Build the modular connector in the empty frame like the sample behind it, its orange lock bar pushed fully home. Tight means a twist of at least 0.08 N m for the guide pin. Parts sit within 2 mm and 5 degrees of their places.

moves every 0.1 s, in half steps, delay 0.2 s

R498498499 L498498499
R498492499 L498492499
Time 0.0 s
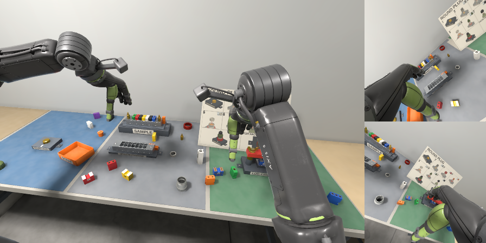C532 R538574341500600499523501597096t515488623i521606624m504606625r487607622l472604602e547579268 L450569378500600499477499403096t515512623i521394624m504394625r487393622l472396602e369536347

R498476499e500482500 L497478497e502482499
R498460499e500464500 L497462497e502464499
R495452497e500456500 L495452497e502456499
R495456497e500460500 L496458499e502460501
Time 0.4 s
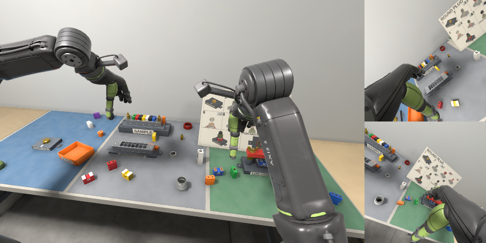C532 R538569341500600499523501597096t515488623i521606624m504606625r487607622l472604602e547575269 L451564377500600499477499403096t515512623i521394624m504394625r487393622l472396602e369532346

R498464499e500464494 L498466499e502464501
Re502478493 L498482499e502478501
R497494497
R497498497
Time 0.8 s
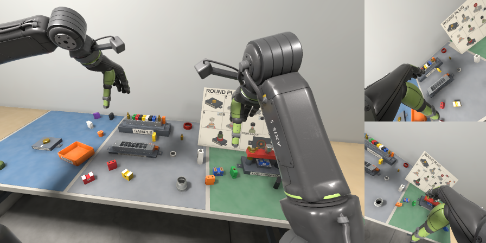C532 R538562342500600499523501597096t515488623i521606624m504606625r487607622l472604602e547567268 L450557378499600499477499403096t515512623i521394624m504394625r487393622l472396602e369524346

hold
hold
hold
hold
Li501500500m501500500r500516501l500505502
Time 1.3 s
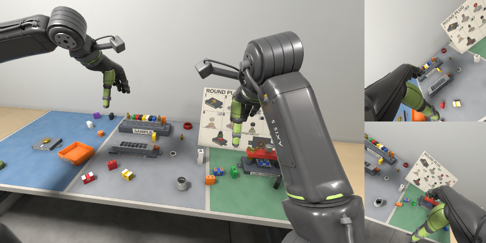C532 R538562341500600499523501597096t515488623i521606624m504606625r487607622l472604602e547568268 L450557378500600499477499403096t515512623i521394624m504394625r487393622l472396602e369524346

Li502500500r500543492l502529507
Lm502500500r502562465l506558491
Li502500500r503548448l507559463
Ll505533455
Ll501507466
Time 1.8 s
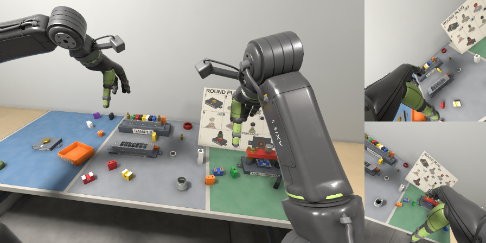C532 R538562341500600499523501597096t515488623i521606624m504606625r487607622l472604602e547568268 L450557378500600499477499403096t515512623i523395624m506394625r489456590l478454594e369524346

Ll500500489
Lt500497501i500504501m500504500r500500495l500500495
L485504511t500488501i500515501m500512500
L470514530500498500500m500512500
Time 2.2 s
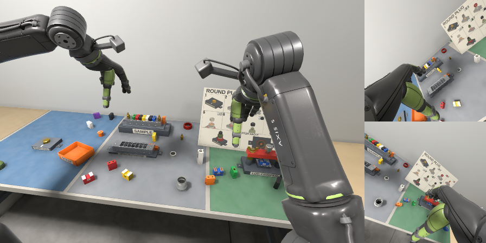C532 R538562341500600499523501597096t515488623i521606624m504606625r487607622l472604602e547568268 L450557378500600499477499403096t515512623i524395624m506394625r490460570l479461562e369524346

L451530551500496500500t500487500i500511500m500512500
L436542566499494498500t500489500i500511500m500512500
L429552574499494498500t500487500i500511500m500512500
L428560579502492499500t500486500i500511500m500512500
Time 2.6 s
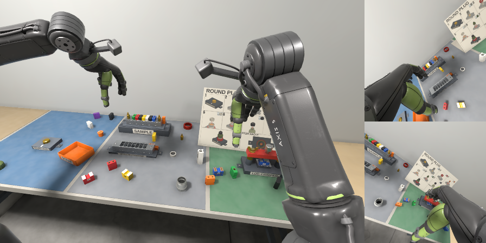C532 R538562341500600499523501597096t515488623i521606624m504606625r487607622l472604602e547568268 L443562386499600499479499402073t515498624i524411626m506408625r490460566l478461560e361530350

L430564578502490499500t500489500i500512500m500512500e456538514
L431566576500490500500t500490500i500511500m500512500e459538510
L433568573500492500500t500491500i500506500m500505500e463540509
L436568570502492499500t500498500i500504500m500505500e469544509
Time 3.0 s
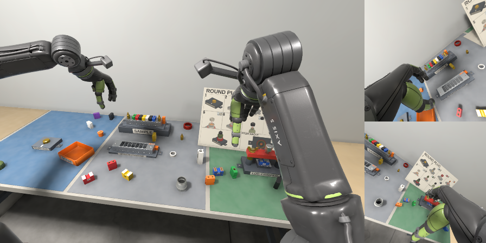C532 R538562342500600499523501597096t515488623i521606624m504606625r487607622l472604602e548567268 L427576404500600499486499401043t515483624i524426626m506424625r490460566l478461560e350539353

L444562561502494499500t500497500m500503500e478542509
L451556551502494499500i500503499m500502499e483536507
L465540536t501490498i499505498m500504498r500499498l501500498
L475530522500498500500t500498500i500501500m500501500r500499500l501500500
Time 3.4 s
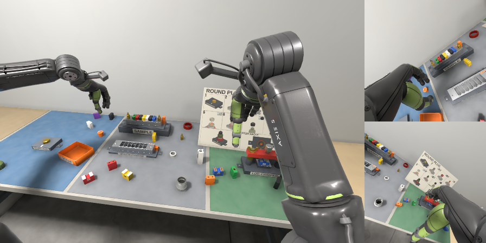C532 R538562341500600499523501597096t515488623i521606624m504606625r487607622l472604602e548568268 L414591418500600499491499400031t515478624i524431626m506430625r490460566l478461560e344547355

L486516510t500494499i500502500m500503500r500500499l500500499
Lt499503501i500497501m500499501r500500501l500500501
L498498499
hold
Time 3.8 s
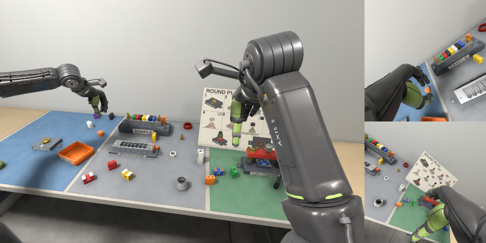C532 R538562341500600499523501597096t515488623i521606624m504606625r487607622l472604602e548568268 L410597423500600499492499400023t515472624i524434625m506433625r490460565l479461559e343550356

hold
hold
L497498497
L494496495
hold
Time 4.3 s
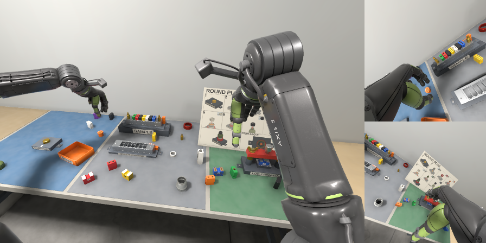C532 R538562341500600499523501597096t515488623i521606624m504606625r487607622l472604602e548568268 L410598423500600499492499400028t515475625i523432625m506432625r490459566l479461560e343550355

hold
hold
B502500499
B510498493
B523495483
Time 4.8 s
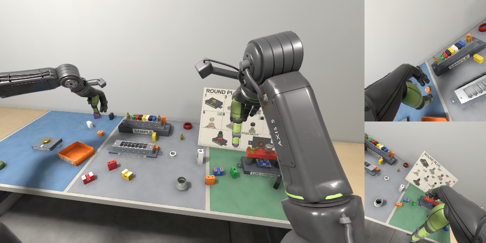C532 R538562341500600499524501597096t515488623i521606624m504606625r487607622l472604602e548568268 L410597423500600499492499400028t515475625i523432625m506432625r490459566l479461560e343550356

L504502505500500500500 B535492475
B542490470
B544489469
B542490470
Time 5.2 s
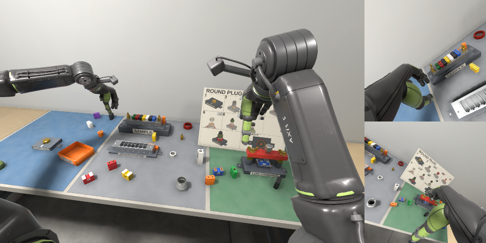C532 R551562346500600499531501595096t515488623i521606624m504606625r487607622l472604602e554568272 L431597438500600500484500401028t515475625i523432625m506432625r490459566l479461560e356550373

B535492475
B524494482
B510497492
hold
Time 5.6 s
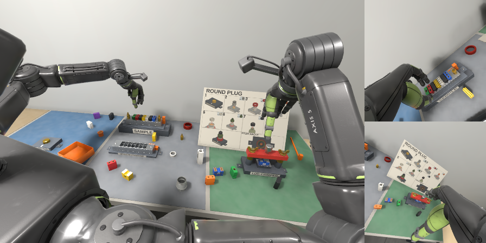C532 R565563349499600499538501593096t515488623i521606624m504606625r487607622l472604602e562568274 L450598449500600499478499403028t515475625i523432625m506432625r490459566l479461560e372550391

hold
hold
L502504506
hold
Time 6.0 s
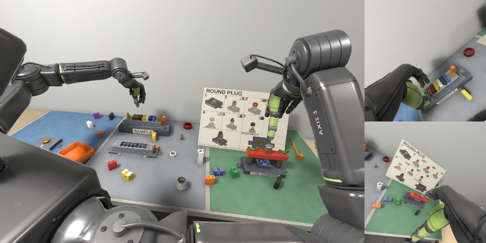C532 R563561347500600500538500593096t515488623i521606624m504606625r487607622l472604602e562567274 L448596447500600500478500403028t515475625i523432625m506432625r490459566l479461560e372550391

hold
hold
hold
hold
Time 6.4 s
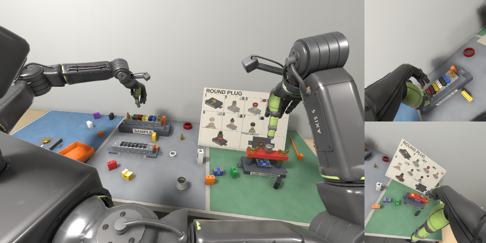C532 R564562349500600499538501593096t515488623i521606624m504606625r487607622l472604602e562568275 L449597448500600499478499403028t515475625i523432625m506432625r490459566l479461560e373550391

hold
R497500503
R492502507501500504500
R483502512503500510500
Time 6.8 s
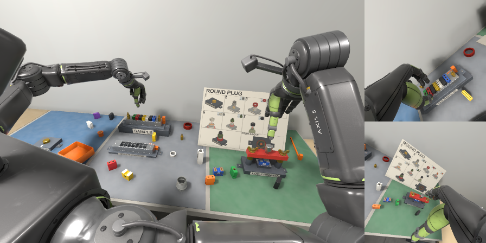C532 R563562349499600499538501593096t515488623i521606624m504606625r487607622l472604602e562568275 L449597448500600500478500403028t515475625i523432625m506432625r490459566l479461560e373550391

R472504519505498515500e500502508
R464506526506498519500e502500508
R455508531506500525500e502500508
R446510535506502534500e502504508
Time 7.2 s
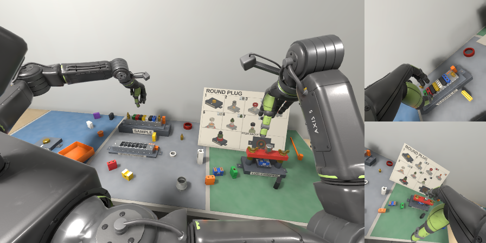C532 R558564353489599502537502593096t515488623i521606624m504606625r487607622l472604602e562568276 L449597448500600500478500403028t515475625i523432625m506432625r490459566l479461560e373550391

R435510541506502540500e502502512
R426508544506504546500e502504512
R421504541504506555500e500504515
R414500541500508563500e500504515
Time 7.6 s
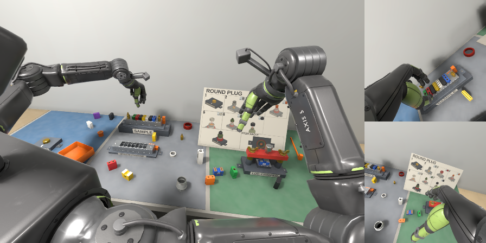C532 R544566363461592507537509592096t515488623i521606624m504606625r487607622l472604602e562568278 L449597448500600500478500403028t515475625i523432625m506432625r490459566l479461560e373550391

R412494542494510569500e500504519
R412488542488514577500e499502523
R415482543482518583500e498506521
R422476545475522589500e498506521
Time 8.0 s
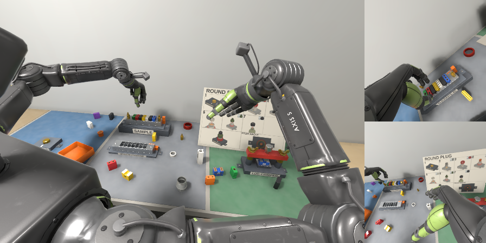C532 R521564374416554509533536587096t515488623i521606624m504606625r487607622l472604602e562569282 L449597448500600500478500403028t515475625i523432625m506432625r490459566l479461560e373550391

R431474548467524596500e498508520
R447472552457526599500e497504524
R463474557448530602500e496506522
R480482565439532607500e496506526
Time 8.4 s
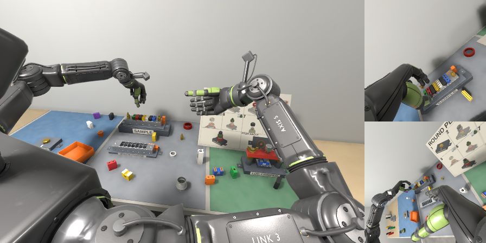C532 R508557384402497519511570571096t515488623i521606624m504606625r487607622l472604602e561570286 L449597448500600500478500403028t515475625i523432625m506432625r490459566l479461560e373550391

R496494570433530609500e495508525
R509506570430528607500e494510527
R514516567430524605500e494506527
R513524563433520600500e492506530
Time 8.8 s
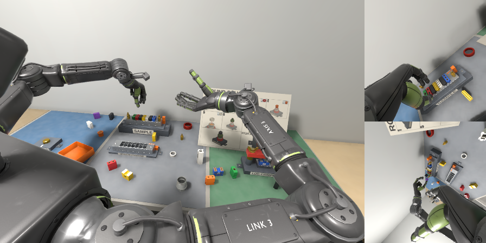C532 R509553401437445555457584534096t515488623i521606624m504606625r487607622l472604602e560572291 L449597448500600500478500403028t515475625i523432625m506432625r490459566l479461560e373550391

R507526556436516593500e491508532
R501530550438512590500e490508530
R498542547437510588500e489508533
R496552543438510584500e489508531
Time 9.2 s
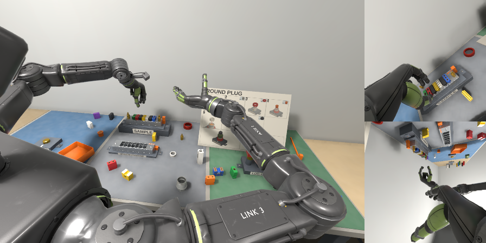C532 R513560416487454588410542509096t515488623i521606624m504606625r487607622l472604602e559573298 L449597448500600500478500403028t515475625i523432625m506432625r490459566l479461560e373550391

R491564538435510583500e487506533
R485572532435510581500e488504529
R480580523434510577500e487506531
R478584515433512573500e487506527
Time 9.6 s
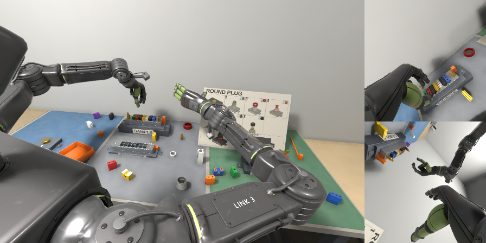C532 R513576425510502599402483510096t515488623i521606624m504606625r487607622l472604602e556574304 L449597448500600500478500403028t515475625i523432625m506432625r490459566l479461560e373550391

R478582509431518569500
R485576500428524564500e489490524
R497564490430528551500e493480517
R509544483438528536500e495474512
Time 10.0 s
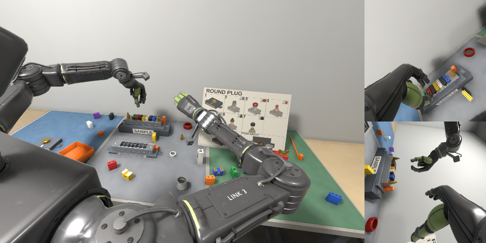C532 R509599427506562578429448548096t515488623i521606624m504606625r487607622l472604602e554575310 L449597448500600500478500403028t515475625i523432625m506432625r490459566l479461560e373550391

R518528476445528525500e497472509
R520516471451526517500e498472507
R520510469456526514500e497474505 Le504504501
R519508465459524510500e497476505 Le504504501
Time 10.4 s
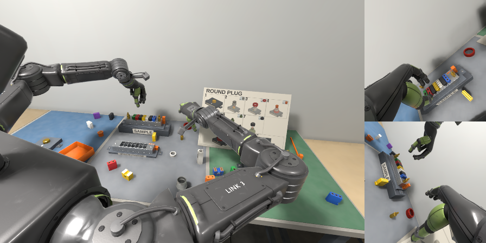C532 R513607421505589545452462579096t515488623i521606624m504606625r487607622l472604602e553569311 L449597448500600500478500403028t515475625i523432625m506432625r490459566l479461560e373550391

R514504464465522509500e497478505
R512500465469520508500e498480501
R509498468471518507500
R506500467473516506500
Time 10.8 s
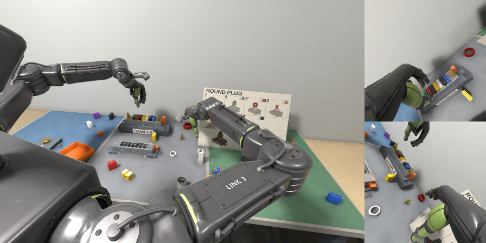C532 R516609413503598520468482593096t515488623i521606624m504606625r487607622l472604602e553564311 L449598448500600500478499403028t515475625i523432625m506432625r490459566l479461560e373550391

R504492472478512505500
R505496475482510503500
R502496480486508502500 L499500498
R502496485490506501500
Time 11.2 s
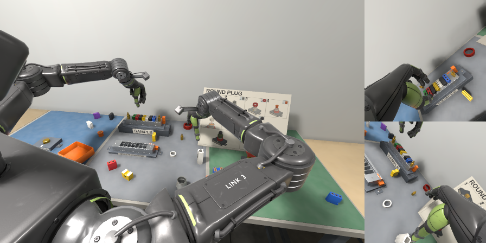C532 R517608407501600505477495597096t515488623i521606624m504606625r487607622l472604602e553561311 L449597448500600500478500403028t515475625i523432625m506432625r490459566l479461560e373550391

R499496490494504502500
R498496494498502501500
hold
R499498498
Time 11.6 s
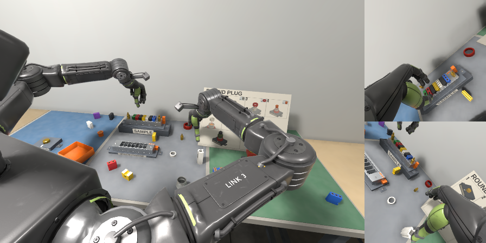C532 R517608404500600500480500598096t515488623i521606624m504606625r487607622l472604602e553560311 L449597448500600500478500403028t515475625i523432625m506432625r490459566l479461560e373551391

hold
hold
hold
hold
R497496497
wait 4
Rr500498500
Ri501500500m501500500r500475500l501490505
Ri502500500m502500500r501445484l504460505
Rr502441459l507438484
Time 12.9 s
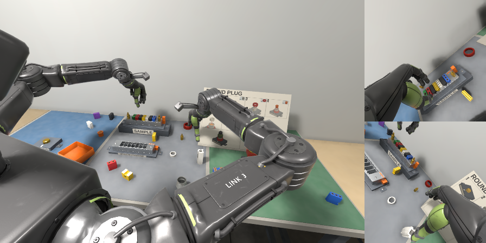C532 R517608404500600500480500598096t515488623i521606624m504606625r487600622l472603603e553560311 L449597448500600500478500403028t515475625i523432625m506432625r490459566l479461560e373551391

Ri502500500r502461446l506448457
Rr502486465l503475456
Rr501498487l500497472
Rr500500498l500500493
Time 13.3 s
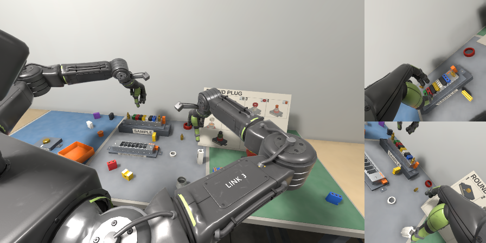C532 R517608404500600500480500598096t515488623i524605624m506606625r490540571l479538570e553560311 L449597448500600500478500403028t515475625i523432625m506432625r490459566l479461560e373551391

R497500503t500506501i500491501m500493500r500501496l500501496 L496500501
R489508520500498500500t500512501i500485501m500488500 L485504519
R479518542500494500500t500513501i500486500m500488500 L473512542500498500500
R469532564500490500500t500513500i500489500m500488500r500500499 L460518567500496500500
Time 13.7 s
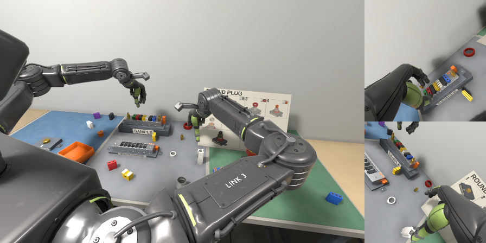C532 R517609406500600500479500598090t515494624i524596626m506600625r490540567l478539560e551561313 L448598450500600500478500403028t515475625i523432625m506432625r490459566l479461560e373551391

R464544580500486500500t500512500i500488500m500488500 L449524585500494500500e510520505
R462554587500484500500t500513500i500487500m500488500 L444536590500494500500e516526505
R463558583502484499500t500513500i500488500m500488500 L447552587502494499500e528538508
R469556568502486499500t500511500i500488500m501488500 L453574573502492499500e534552508
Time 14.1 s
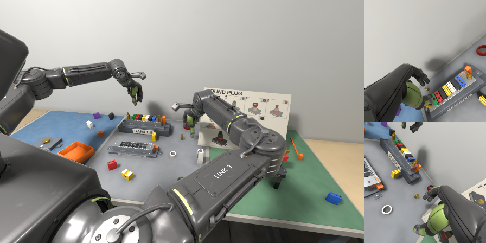C532 R510618423500600499470501595058t515509624i524580625m506585625r490540567l478539560e540567329 L438604468500600499481499402028t515475625i523432625m506432625r490459566l479461560e375556393

R477546553502490499500t500510500i500495500m501488500 L465584555502492499500e540554507
R483536534502494499500t500508500i500495500m500495500 L477582534502494499500
R489526520502496499500t500502500m500495500 L487572519
R498512507t500503500 L494556508502498499500
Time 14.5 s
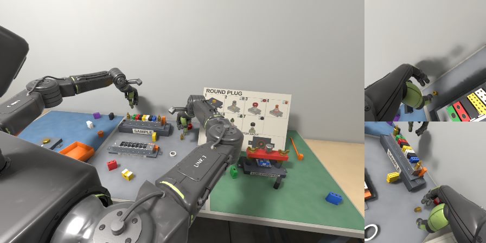C532 R504629436500600499462501592034t515522624i524571625m507571625r490540567l478539560e526575340 L429622481500600499487499401028t515475625i523432625m506432625r490459566l479461560e381566394

Rt500505499i499496499m500495499r500500499l501500499 L499538502
R501496496t500500499i500499500m500499500l501500500 L499518498
Rt500501500i500501500
Rt500499500
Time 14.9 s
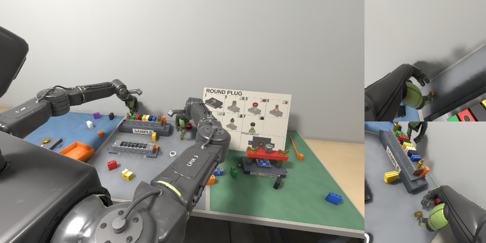C532 R504631438500600500461500592026t515526624i523567625m506567625r490540566l479540559e523576342 L428631483500600500487500401028t515475625i523432625m506432625r490459566l479461560e384572394

Rt500500501i500501500 L499496496
hold
hold
hold
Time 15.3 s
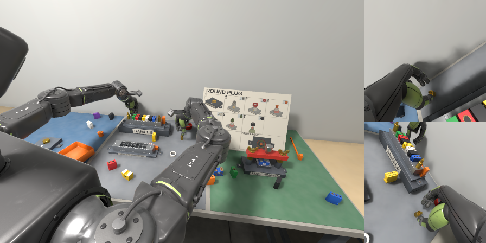C532 R504631438500600500461500592029t515525625i524569625m506568625r490540566l479540559e523576342 L428631483500600500487500401028t515475625i523432625m506432625r490459566l479461560e384572394

L502496493
R501496496 L504496493
L502496493
hold
hold
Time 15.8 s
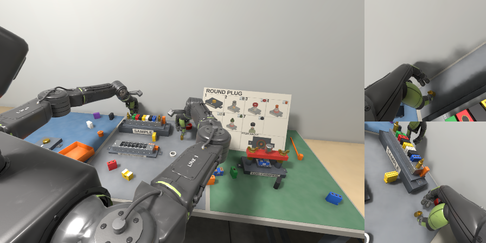C532 R504631438500600500461500592029t515525625i524569625m506568625r490540566l479540559e524576342 L429631483500600500487500401028t515475625i523432625m506432625r490459566l479461560e384572394

R503510497 L494502495
R508526500 L493510496
R506534500 L491520497
R504536499 L493526496
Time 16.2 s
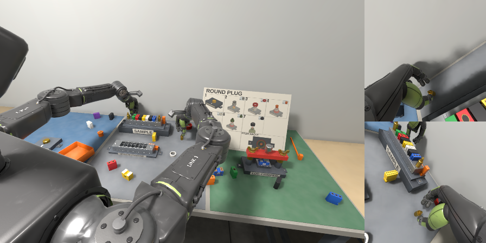C532 R505634438500600500461500592029t515525625i524569625m506568625r490540566l479540559e523578342 L428633483500600500487500401028t515475625i523432625m506432625r490459566l479461560e383573394

R501528498 L493528496
R499518496 L496526495
R501506496 L500520494
L500512494
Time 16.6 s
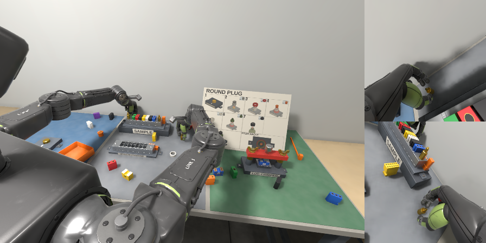C532 R506640439500600500461500592029t515525625i524569625m506568625r490540566l479540559e520582343 L426639483500600500487500401028t515475625i523432625m506432625r490459566l479461560e383576393

hold
hold
L499498496
hold
hold
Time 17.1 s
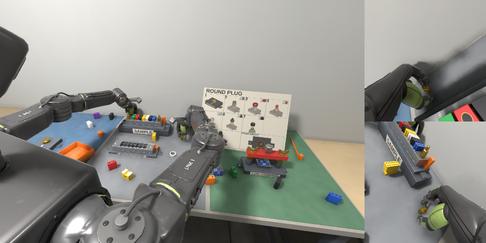C532 R506641439500600500461500592029t515525625i524569625m506568625r490540566l479540559e520582343 L426641483500600500487500401028t515475625i523432625m506432625r490459566l479461560e384578393

Rt500506500i500495500m500495500 Lt500494500i500505500m500504500
L500496494
Rt500506500i500495500m500495500 Lt500494500i500505500m500505500
Rt500505500i500495500m500495500 Lt500495500i500505500m500505500
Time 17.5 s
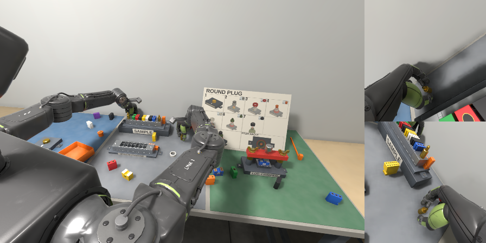C532 R506641439500600500461500592021t515529625i524565625m506565625r490540566l479540559e520582343 L426641483500600500487500401021t515471625i523435625m506434625r490459566l479461560e384578393

Rt500505500i500495500m500495500 Lt500495500i500505500m500505500
Rt500505500i500495500m500494500 Lt500495500i500505500m500505500
Ri500495500m500494500 Lt500495500i500506500m500505500
Rt500500499i500500499m500494500 Lt500498500i500501500m500501500
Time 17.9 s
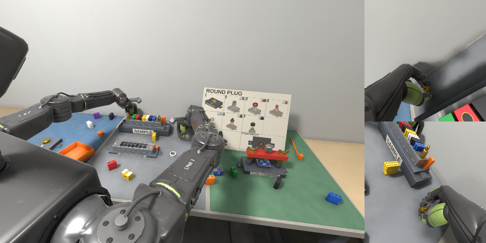C532 R506641439500600500461500592010t515534625i524560626m506558626r490540566l479540559e520582343 L426641483500600500487500401010t515466625i524441626m506440626r490459566l479461560e384578393

Ri500500499m500494499 Lt501493497i500503498m500502498r500500499l500500499
Rt501507498i499496499m500499499 Lt501487495i499504497m500504497r500500497l500500497
Rt501513497i499493499m500499498r500500498l500500498 Lt501485494i499507497m500507496l501500497
Rt501512497m499498498r500500497 Lm500507497r500500497
